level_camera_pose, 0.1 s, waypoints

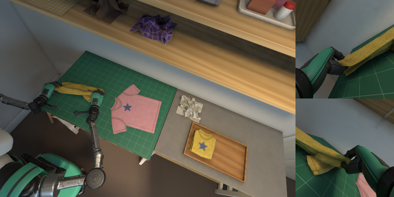R -252 946 528, 1 74 67, 3 -67 74, 0, tips 19 46 121, 22 62 126, 4 60 125, -13 55 122, -27 57 109. L -530 958 577, 17 74 65, -14 67 -73, 0, tips 17 -47 121, 20 -61 126, 4 -59 125, -13 -53 122, -28 -55 109. Base. Camera 1007, 10 87 48, 99 -12 0
R437736382501574567503433574000t500500500i500500500m500500500r500500500l500500500 L367739394517574565486567427000t500500500i500500500m500500500r500500500l500500500 B500500500

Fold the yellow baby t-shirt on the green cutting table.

R436739380500574567503433574000t499515493i499483494m500495497 L366740393517574566486568428000t501485493i499517494m500505498r500499500l500499500
